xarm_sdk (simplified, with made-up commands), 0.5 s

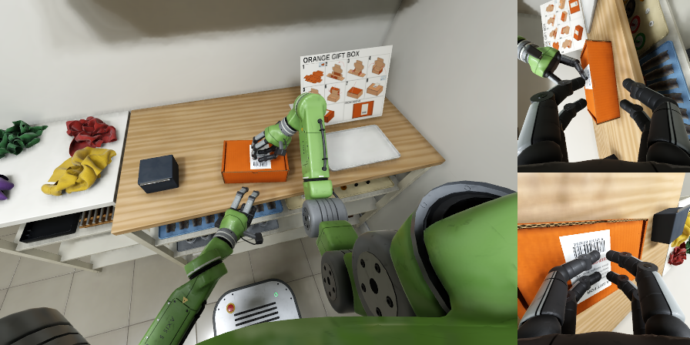R 563 -132 980, 12 57 -81, 17 79 59, 7, tips 19 -12 147, 18 11 147, -18 11 147, -18 -12 147. L 389 -60 972, 75 -55 -37, -30 22 -93, 54, tips 19 35 147, 18 -35 147, -18 -35 147, -18 35 147. Base. Head -14 56. Camera 102 -18 1566, 54 -14 -83, -24 -97 0
right.set_servo_cartesian([562.8, -131.6, 980.3, 144.2, 0.0, 167.8])
right.set_gripper_position(50)
right.move_thumb(18.8, -12.1, 147.0)
right.move_index(18.4, 11.2, 146.7)
right.move_middle(-18.4, 11.3, 146.9)
right.move_ring(-18.4, -11.8, 146.7)
left.set_servo_cartesian([389.1, -59.5, 972.2, -112.0, -0.3, -126.1])
left.set_gripper_position(361)
left.move_thumb(18.7, 34.6, 146.6)
left.move_index(18.4, -35.0, 147.1)
left.move_middle(-18.4, -34.6, 146.7)
left.move_ring(-18.4, 34.6, 147.1)
base.move(0.0, 0.0, 0.0)
head.move(-14.1, 56.0)

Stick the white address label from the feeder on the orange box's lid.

right.set_servo_cartesian([540.3, -127.1, 982.8, 144.1, 0.0, 168.3])
right.set_gripper_position(45)
right.move_thumb(18.8, -11.0, 146.4)
right.move_index(18.4, 11.7, 146.7)
right.move_middle(-18.4, 11.6, 147.0)
right.move_ring(-18.4, -11.4, 146.4)
left.set_servo_cartesian([388.0, -59.4, 972.9, -111.9, -0.2, -126.1])
left.set_gripper_position(360)
left.move_thumb(18.7, 35.3, 146.5)
left.move_index(18.4, -34.6, 147.0)
left.move_middle(-18.4, -34.2, 146.7)
left.move_ring(-18.4, 34.2, 147.0)
